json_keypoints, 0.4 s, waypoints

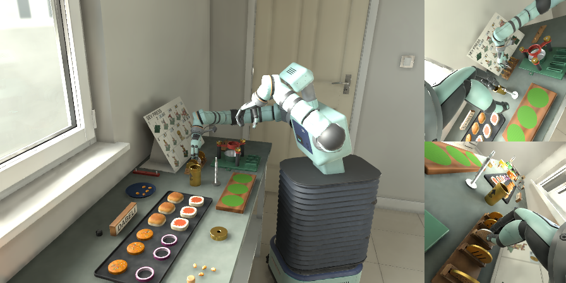R 673 -38 853, 3 6 -100, 43 90 7, 0, tips 13 33 104, 18 44 105, 4 44 105. L 490 200 1089, 0 0 -100, -71 71 0, 40, tips 13 -13 105, 18 -65 106, 4 -66 105. Base. Camera 871 1494 1531, -17 -92 -36, -98 17 1
{"right": {"points": [669.6, -45.4, 972.4, 669.0, -47.4, 852.0, 677.6, -29.4, 853.4], "thumb": [13.0, 33.2, 104.2], "index": [18.1, 43.9, 105.4], "middle": [4.1, 44.3, 105.3]}, "left": {"points": [490.7, 200.0, 1209.5, 468.9, 221.4, 1089.6, 511.8, 178.7, 1089.4], "thumb": [12.6, -12.5, 104.6], "index": [18.2, -65.3, 105.8], "middle": [3.6, -65.9, 104.9]}, "base": [0.0, 0.0, 0.000]}

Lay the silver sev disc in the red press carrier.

{"right": {"points": [668.9, -47.3, 972.7, 668.4, -49.2, 852.3, 677.0, -31.2, 853.7], "thumb": [14.1, 45.9, 99.2], "index": [16.8, 36.9, 102.3], "middle": [4.2, 40.2, 103.3]}, "left": {"points": [490.7, 200.0, 1209.4, 468.9, 221.4, 1089.5, 511.8, 178.7, 1089.4], "thumb": [13.2, -12.8, 104.6], "index": [18.2, -65.4, 105.7], "middle": [3.2, -65.4, 104.8]}, "base": [-0.1, -0.1, 0.000]}
